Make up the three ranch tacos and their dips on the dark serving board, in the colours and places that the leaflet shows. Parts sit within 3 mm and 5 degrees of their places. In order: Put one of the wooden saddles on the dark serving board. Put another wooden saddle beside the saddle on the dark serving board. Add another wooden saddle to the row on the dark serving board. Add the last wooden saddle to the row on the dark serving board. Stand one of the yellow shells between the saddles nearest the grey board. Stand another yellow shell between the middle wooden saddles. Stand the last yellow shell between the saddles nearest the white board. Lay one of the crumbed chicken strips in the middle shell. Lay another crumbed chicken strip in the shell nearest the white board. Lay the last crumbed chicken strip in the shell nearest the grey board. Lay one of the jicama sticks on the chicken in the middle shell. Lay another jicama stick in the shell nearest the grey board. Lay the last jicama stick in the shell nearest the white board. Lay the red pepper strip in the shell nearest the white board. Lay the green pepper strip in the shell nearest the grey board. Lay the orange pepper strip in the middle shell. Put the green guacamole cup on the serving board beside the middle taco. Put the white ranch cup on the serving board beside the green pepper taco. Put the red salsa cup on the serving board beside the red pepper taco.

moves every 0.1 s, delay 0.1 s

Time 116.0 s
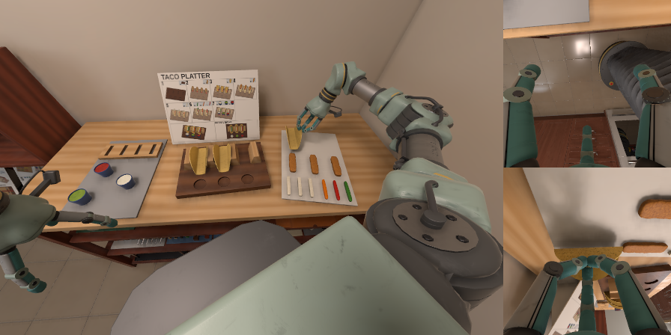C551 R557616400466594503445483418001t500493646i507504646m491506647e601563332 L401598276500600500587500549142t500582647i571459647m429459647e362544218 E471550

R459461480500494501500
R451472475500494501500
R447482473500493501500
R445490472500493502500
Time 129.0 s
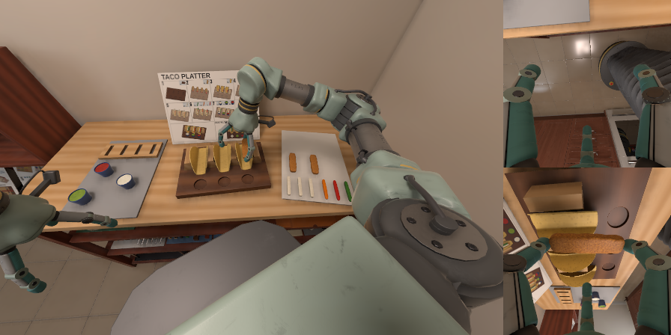C551 R486606361475597497460487409107t500433647i555534647m454526647e567566347 L402598276500600500587500549142t500582647i571459647m429459647e362543218 E471550

R448510518
R462517513501498501500
R478522508
R492523504
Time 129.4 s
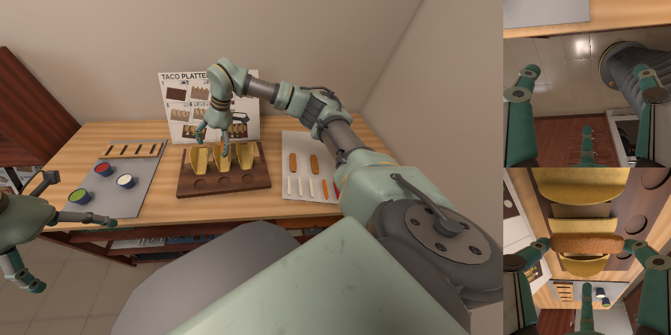C551 R466609368475597496464487408107t500433647i555534647m454526647e548566350 L402598276500600500587500549142t500582647i571459647m429459647e362543218 E471550

R499521501
R502518499
R501513499
R501507499
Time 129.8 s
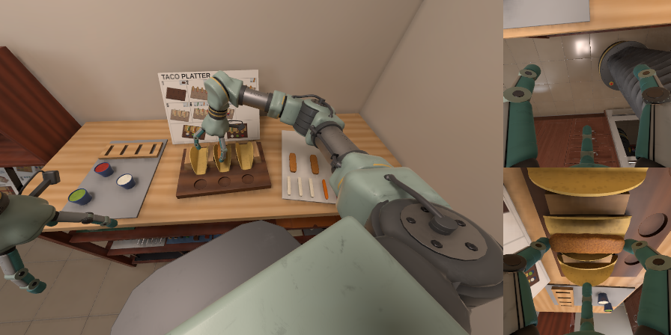C551 R464618369474597497464487407107t500433647i555534647m454526647e545571349 L402598276500600500587500549142t500582647i571459647m429459647e362543218 E471550

hold
hold
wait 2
R501500499t500503501i497495501m499501500
R502505499500498500500i498495500
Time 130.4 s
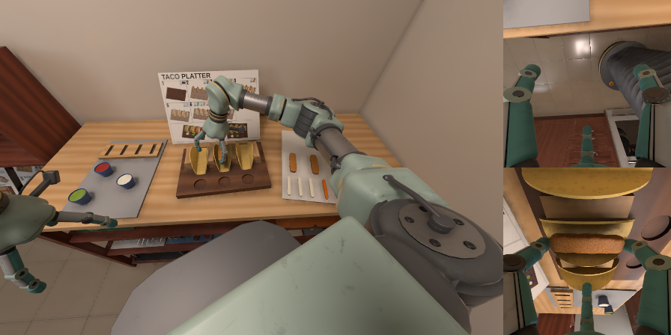C551 R464620369474597497464487408107t500433647i555534647m454526647e545572349 L402598276500600500587500549142t500582647i571459647m429459647e362543218 E471550

R502510498m498501500
R502513498500498500500t500503500i498496500
R502514498
R502511499500499500500m499501500
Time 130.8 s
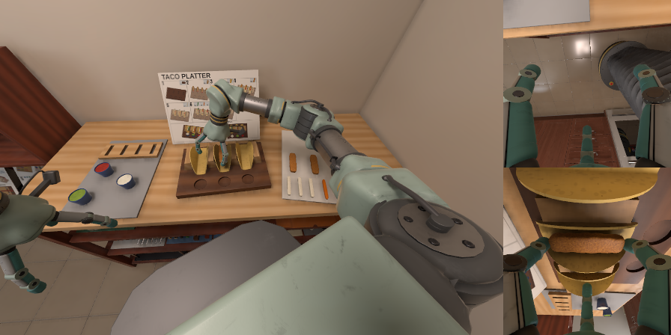C551 R464622369474597496466487407109t500433647i556534646m453527647e546574348 L402598276500600500587500549142t500582647i571459647m429459647e362543218 E471550

R501507499t500502500i498498500
R501503499t500501500i500499500m501500500
Rt500499500i501501500m499500500
Rt500497500i502501500m498501500
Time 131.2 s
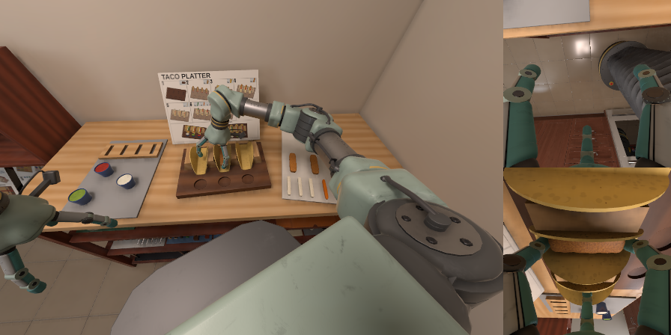C551 R464627368475597496467487407110t500432646i557534646m452528647e546576348 L402598276500600500587500549142t500582647i571459647m429459647e362543218 E471550

Rt500496500i503502500m496502500
Rt500495500i505502500m492505500
Rt500497500i505502500m488507500
Rt500499500i502500500
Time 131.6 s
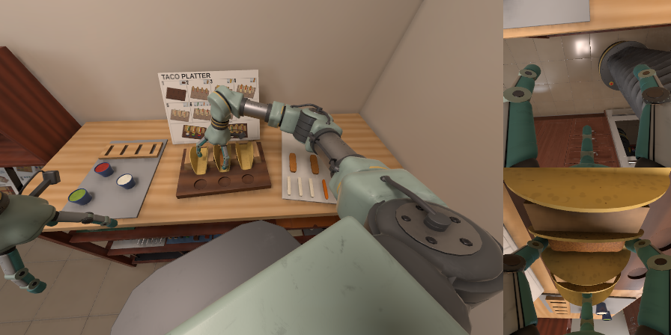C551 R464627368475597496467487407119t500428646i560536646m448530647e546576348 L402598276500600500587500549142t500582647i571459647m429459647e362543218 E471550

Rt500501500
Rt500502500
Rm499501499
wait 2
R501496499
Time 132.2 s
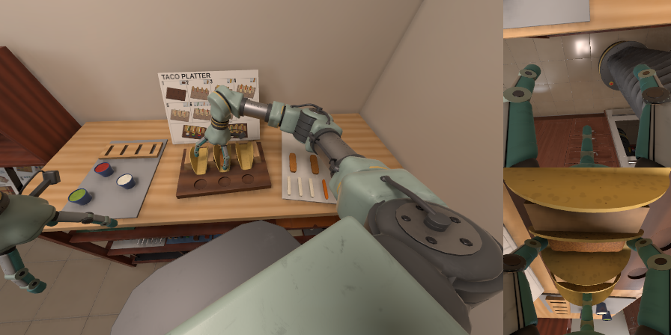C551 R464627368475597496467487407127t500428646i562536646m439536647e546576348 L402598276500600500587500549142t500582647i571459647m429459647e362543218 E471550

R501490499
R504479500t500499500i501500500m499500500
R511466499500502500500
R523459499500503500500
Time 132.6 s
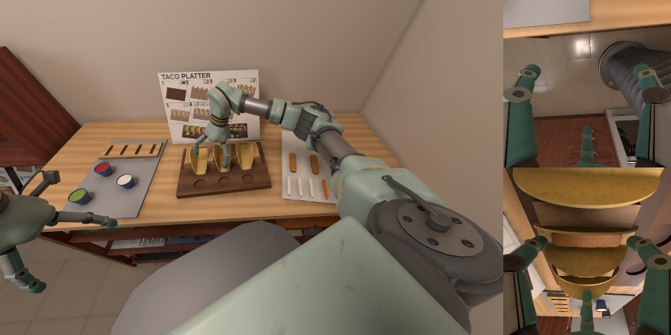C551 R465623369475597496467487407128t500428646i563536646m438536646e546574348 L402598276500600500587500549142t500582647i571459647m429459647e362543218 E471550

R539463498500504500500
R552472499500505500500
R560481499499506500500
R563488499499506500500
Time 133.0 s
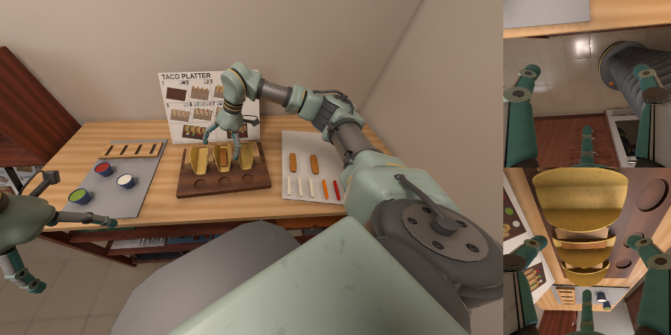C551 R479610368474597498461488409129t500428646i563536646m438536646e558567349 L402598276500600500587500549142t500582647i571459647m429459647e362543218 E471550

R564494499499506500500
R563497498500506500500
R563499498500506500500
R563502498500506500500
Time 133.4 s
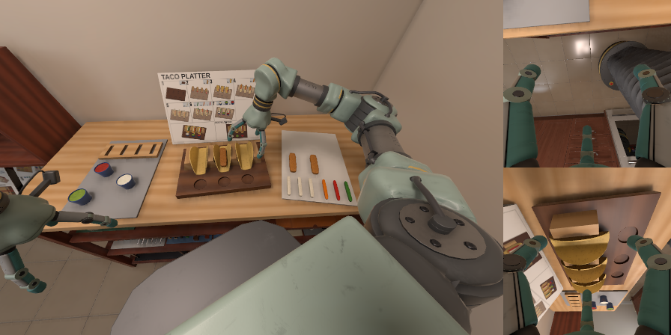C551 R502608368474597500454487412129t500428646i563536646m438536646e579565344 L402598276500600500587500549142t500582647i571459647m429459647e362544218 E471550

R562505498499506500500
R561511498499506499500
R558518499500506499500
R550526499500506500500
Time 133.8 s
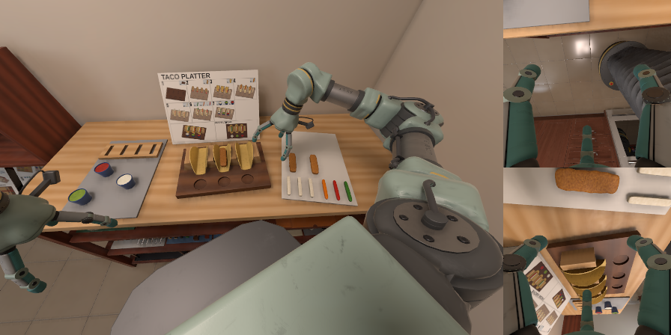C550 R525611368474597501447487416129t500428646i563536646m438536646e598564334 L401598276500600500587500549142t500582647i571459647m429459647e362544218 E471550

R536531499500505500500
R521530498
R509523499
R503515499
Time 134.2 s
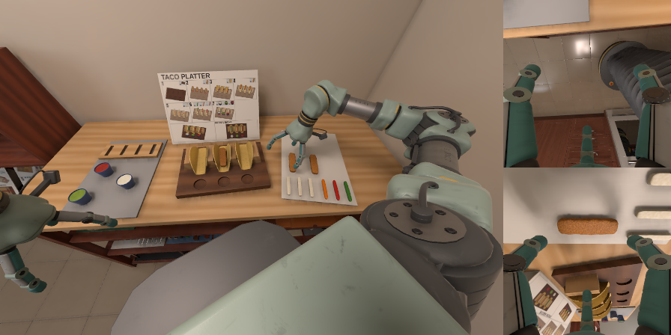C550 R537622368474597502443487419129t500428646i563536646m438536646e609565326 L401598276500600500587500549142t500582647i571459647m429459647e361544218 E471550

R500507499
hold
hold
hold
hold
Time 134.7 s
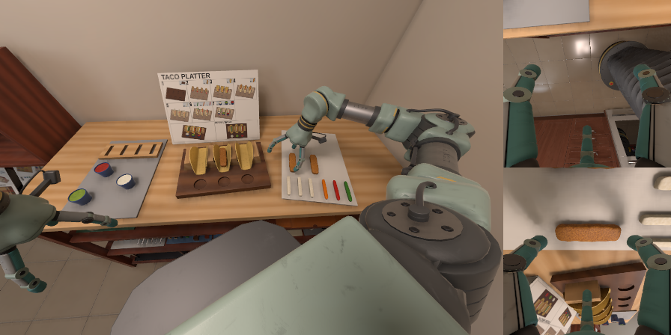C550 R537626368474597503443487419129t500428646i563536646m438536646e609566325 L401598276500600500587500549142t500582647i571459647m429459647e362544218 E471550

R500501498t500499500i501501500m499501500
R499506498500501500500
R499511497
R499513497
R500513498
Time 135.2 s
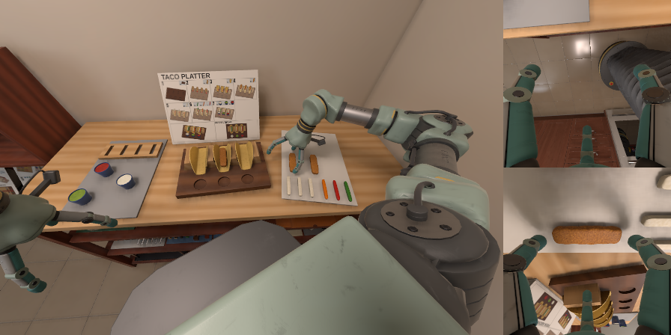C550 R537628368474597503442487419132t500426646i564537646m437537646e609567325 L401598276500600500587500549142t500582647i571459647m429459647e362544218 E471550

R500510499
R500507499t500508500i493496500m506496500
Rt500513500i489493500m511494500
Ri489494500m511494500
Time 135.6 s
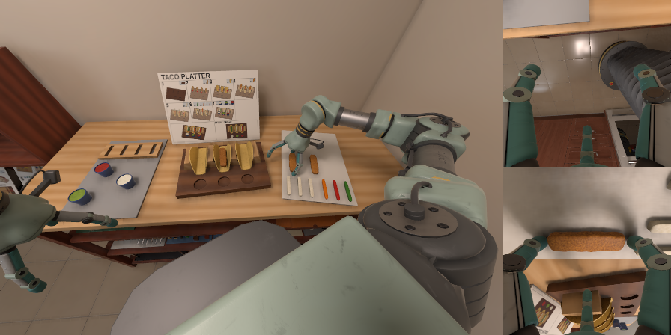C550 R537632368474597503442487419125t500430646i561535646m440535646e609568325 L401598276500600500587500549142t500582647i571459647m429459647e362544218 E471550

Rt500503501i499499501m505497500
Rt500496501i498497501
Rt500500502i493494502m504497501
Rt500501501i492494501
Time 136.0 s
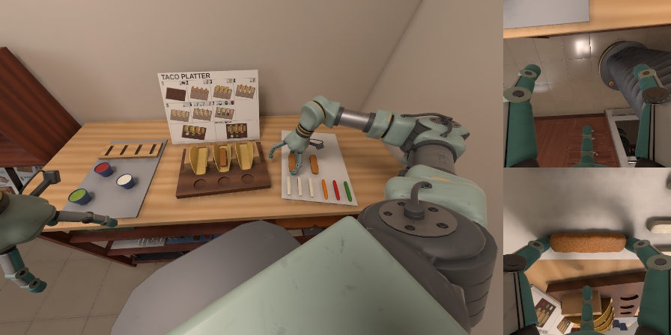C550 R537632368474597503442487419115t500433647i558535646m447531646e609568325 L401598276500600500587500549142t500582647i571459647m429459647e362544218 E471550

Rt500504500i491494500m506497500
Ri493494500m504498500
hold
hold
hold
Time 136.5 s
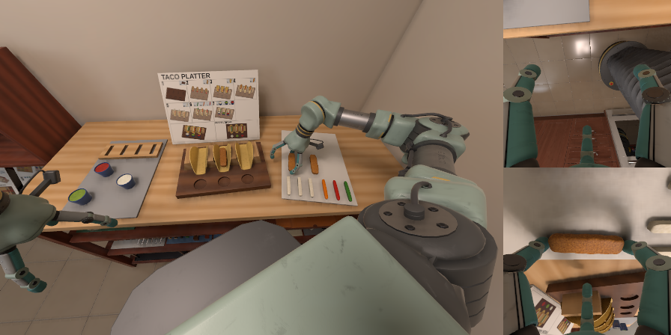C550 R537632368474597503442487419108t500432647i553534646m453527647e609568325 L401598276500600500587500549142t500582647i571459647m429459647e362544218 E471550

R501497499
R501493499
R500485499
R499474499500499500500
R497463499500497500500i496495501
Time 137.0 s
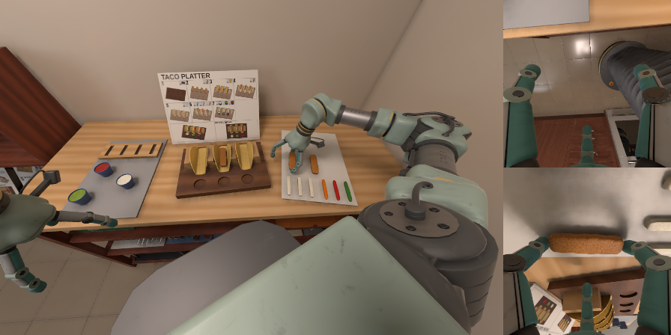C551 R537631368474597503442487419108t500432647i553534646m453527647e609568325 L401598276500600500587500549142t500582647i571459647m429459647e362544218 E471550

R492452499500495500500
R482450500500494500500m499500500
R465460501500493500500
R450476503500493500500
